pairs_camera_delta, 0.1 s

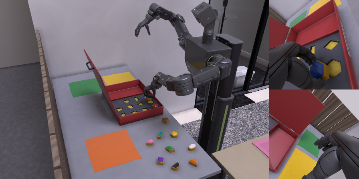R 63 -409 1709, 2 86 51, -96 15 -22, 81, tips 13 -10 103, 18 89 104, 3 89 105, -11 90 102, -24 88 86. L 106 50 1587, 3 87 50, 78 29 -56, 35, tips 13 -15 104, 20 -62 105, 5 -62 105, -9 -36 47, -18 -35 42. Base. Camera 951, -2 -86 -51

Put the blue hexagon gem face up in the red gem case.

R: position x=+0 y=+1 z=+0 | L: position x=+6 y=+13 z=+35 rotation rx=+0.3 ry=-0.1 rz=+0.2 grip=-15 thumb thumb_x=+1 thumb_y=-16 thumb_z=-3 index index_x=-1 index_y=+8 index_z=-2 middle middle_x=-1 middle_y=+9 middle_z=-3 ring ring_x=+0 ring_y=+0 ring_z=+0 little little_x=+0 little_y=+0 little_z=+0 | base forward=+0 left=+0 turn_left=+0.0
